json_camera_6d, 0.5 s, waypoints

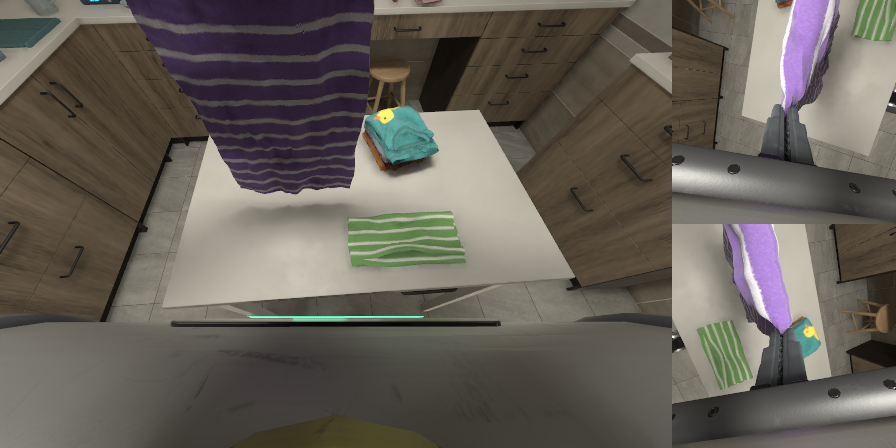R 23 -260 165, -22 6 97, -5 -100 5, 2. L -202 -249 160, 24 6 97, 5 100 -8, 3. Base. Head 0 62. Camera 1333, 0 -47 -88
{"right": {"position": [0.023, -0.260, 0.165], "rotation": [-0.974, 0.033, -0.226, -0.046, -0.997, 0.055], "gripper": 0.002}, "left": {"position": [-0.202, -0.249, 0.160], "rotation": [0.970, -0.065, -0.233, 0.048, 0.996, -0.078], "gripper": 0.003}, "base": [0.000, 0.000, 0.000], "head": [-0.001, 1.083]}

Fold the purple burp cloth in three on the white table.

{"right": {"position": [-0.006, -0.278, 0.177], "rotation": [-0.972, 0.033, -0.232, -0.052, -0.996, 0.076], "gripper": 0.000}, "left": {"position": [-0.233, -0.267, 0.172], "rotation": [0.982, -0.066, -0.178, 0.052, 0.995, -0.081], "gripper": 0.001}, "base": [0.000, 0.000, 0.000], "head": [-0.001, 1.082]}
